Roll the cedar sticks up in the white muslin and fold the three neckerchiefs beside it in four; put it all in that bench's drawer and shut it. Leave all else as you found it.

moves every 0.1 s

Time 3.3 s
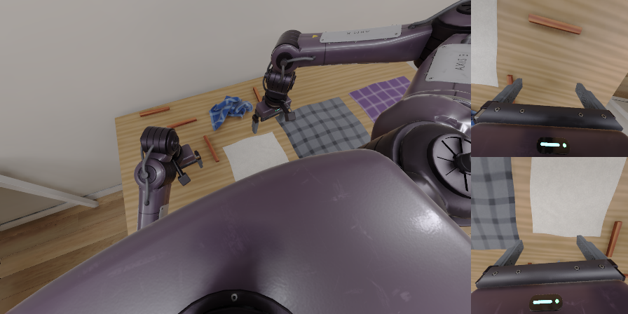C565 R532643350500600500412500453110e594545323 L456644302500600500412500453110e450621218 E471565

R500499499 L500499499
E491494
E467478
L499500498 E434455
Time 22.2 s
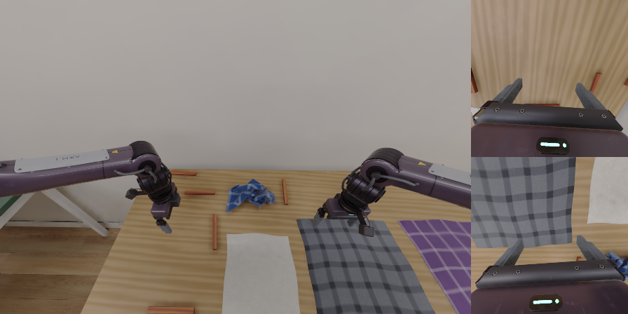C545 R584649315500600500400500501110e626551259 L444653326500600500501500600110e390553284 E500545

B527511500
B524509500
B521508501
B517507500
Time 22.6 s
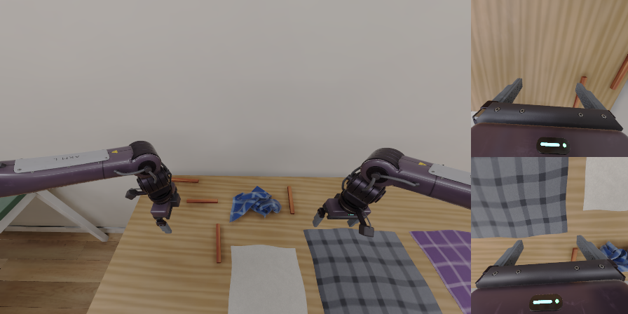C545 R584649315500600500400500501110e626551260 L443653326500600500501500600110e390553284 E500545

B513506500
B510504500
B506502500
hold
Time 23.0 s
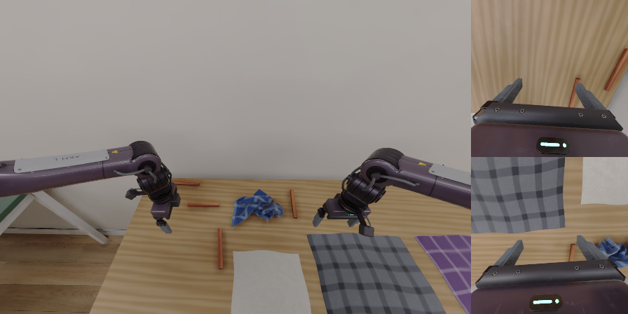C545 R584649315500600500400500501110e626551260 L444653326500600500501500600110e390553285 E500545

hold
hold
hold
hold
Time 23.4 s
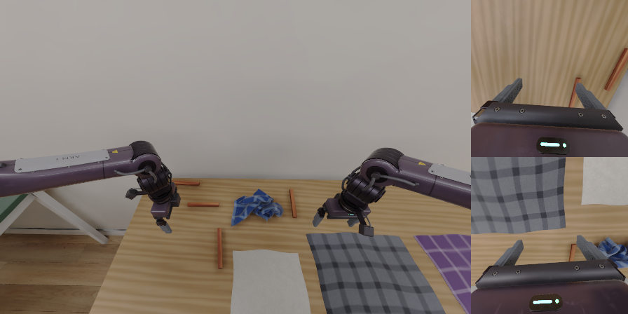C545 R584649315500600500400500501110e625551262 L443653326500600500501500600110e389553286 E500545

R497501504500500500496 L499501505501500500496
R495503508500501500485 L498502511502501500485
R492506516 L498505522502502500500
R488509523500502500472 L497507532503502500471
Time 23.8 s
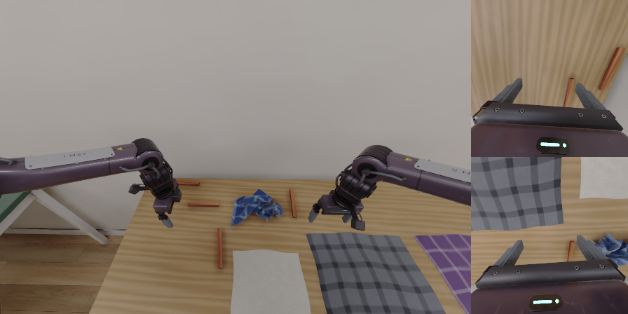C545 R581651321500600500400500502109e623551267 L443654334500600503502497600110e391554288 E500545

R485511529 L497509540505502500500
R484512532501502500466 L496510543506502500464
R483512533501503500500 L496510544506502500500e521504517
R483512532500503500481 L496509544506502500478
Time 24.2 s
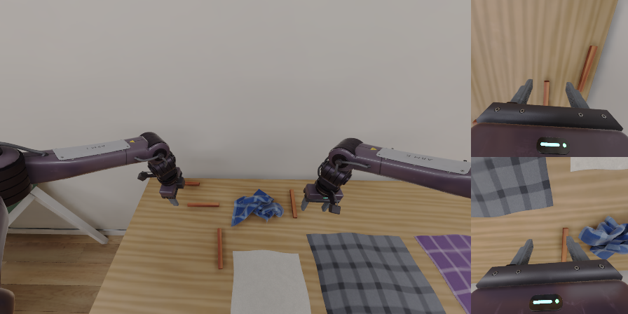C545 R574657335500600500400500506062e614553280 L442659353500599511505489599061e399555293 E500545

R484512532500502500500e469506533 L496508544506502500500
R484512531501502500489 L496509543505502500488
R485512529501502500500 L496509540505503500500
R487510526501502500497 L497507535505502500496
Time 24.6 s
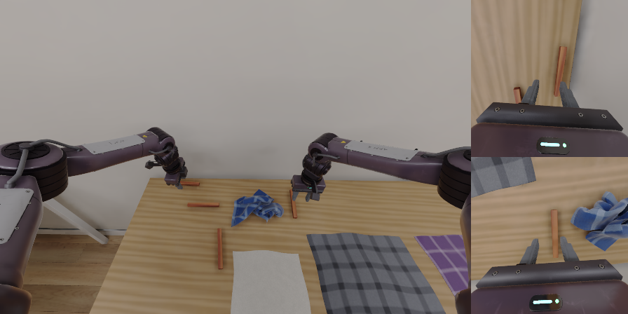C545 R568663348500600500400500509044e602557291 L440663370500599517509483598042e409559299 E500545

R491506518 L498504524504501500500
R495503510 L499502514503501500500
R498501503
R499499500500501500500 L500499500
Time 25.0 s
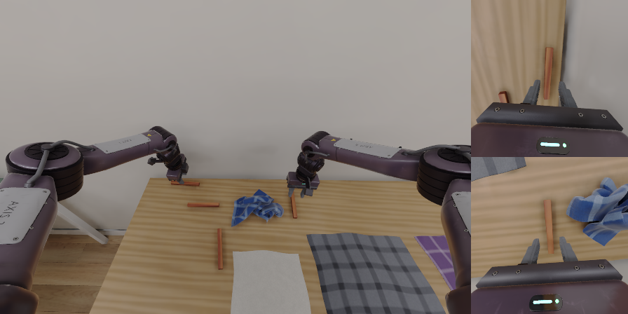C545 R566665354500600500401500510041e596559295 L440665378501598520510480597038e414562301 E500545

hold
hold
hold
hold
R500499497
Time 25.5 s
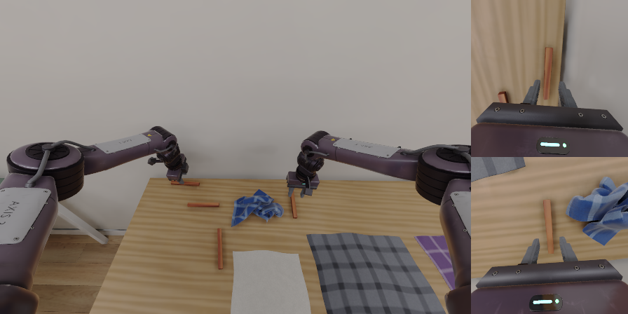C545 R566665354500600500401500511041e596559295 L440665378501598521510479597038e414562301 E500545

R500498497
hold
hold
hold
R500505498 L500505499
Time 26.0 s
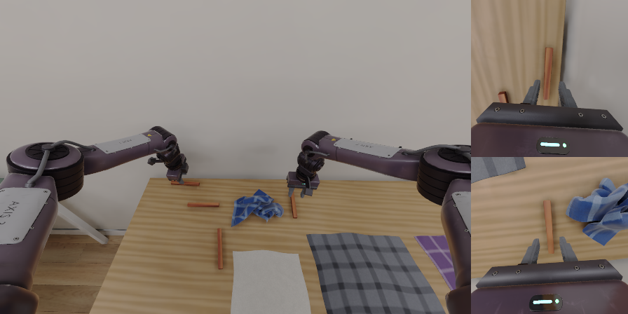C545 R566665354500600500401500511041e596559295 L440665378501598521510479597038e414562301 E500545

R501511497500500500497 L499511500500500500497
R501518496 L498517501
R500521496500501500500 L499520502500499500500
R500518496 L499517501
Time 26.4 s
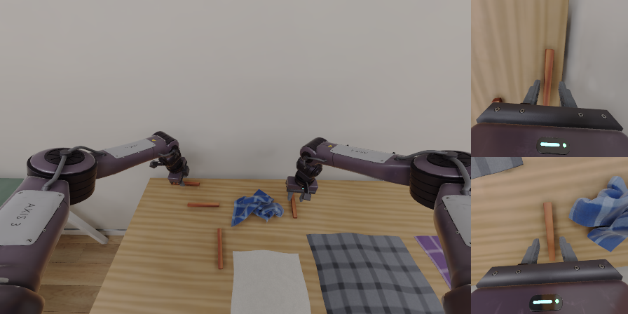C545 R566671353500600499401500511041e595563296 L439671379501598520510480597038e419567302 E500545

R500513497501501500496 L499512500
R500506497 L499506499
hold
hold
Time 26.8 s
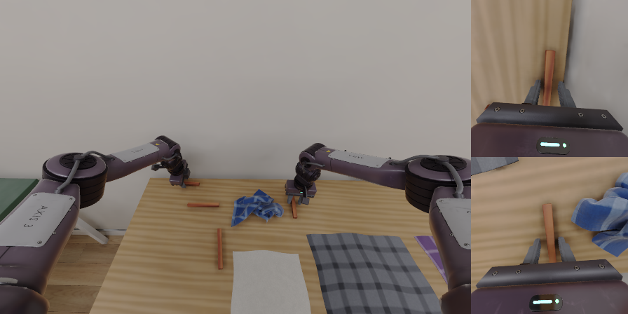C545 R566676352500600500401500512036e594566295 L439676380500598520509480597035e421570302 E500545

R499499499500500500495 L500499498501500500495
hold
R500499498500500500495 L499499498500500500495
hold
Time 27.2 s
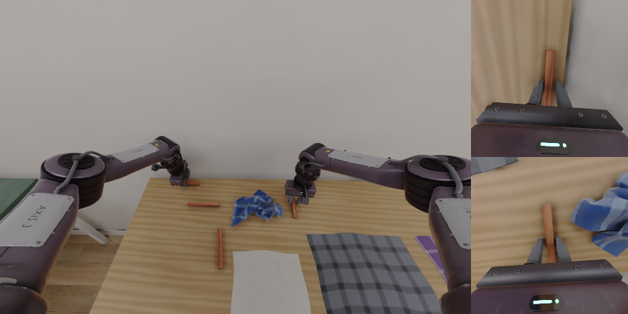C545 R566676352500600500401500512026e594566295 L439676380501598521509479597025e420570302 E500545

R500499499500500500495 L500498498500500500495
hold
R500499499500500499495 L500499498500500500495
Re494498503
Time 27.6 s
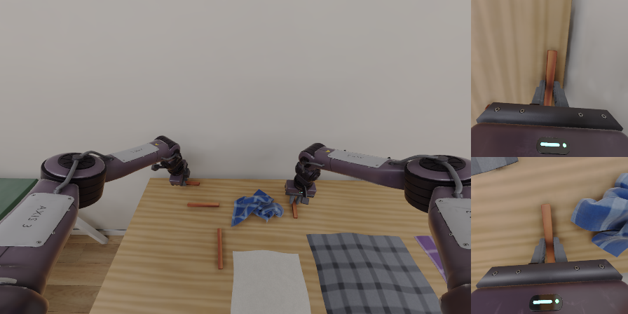C545 R566676352500600500401500512016e594566295 L439676380500598521509479597017e421570302 E500545

R500499499500500500495 L500499498500500500495
hold
hold
hold
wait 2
